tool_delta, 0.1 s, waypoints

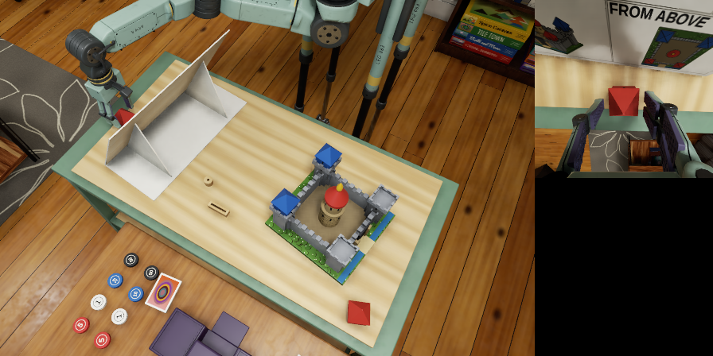R -433 921 721, 1 100 0, -48 0 -88, 63. Base. Camera 985, 0 88 48, 100 0 0

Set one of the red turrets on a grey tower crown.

R500499516500500500500 B500500500
